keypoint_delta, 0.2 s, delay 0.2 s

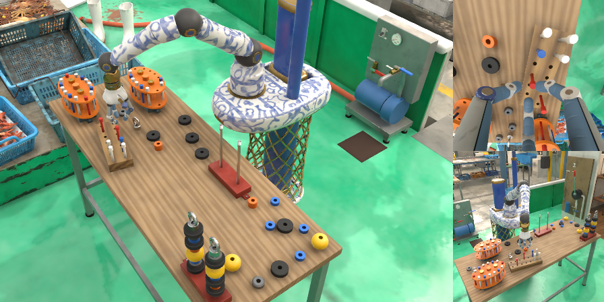R -413 1165 1493, 1 100 1, -100 1 -7, 27, tips 0 -21 147, 19 11 146, -18 11 146. Base. Camera 1326, 1 67 74, 100 -1 0

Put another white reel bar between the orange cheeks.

R468515425498501499498500499i500500500m500500500 B500500500
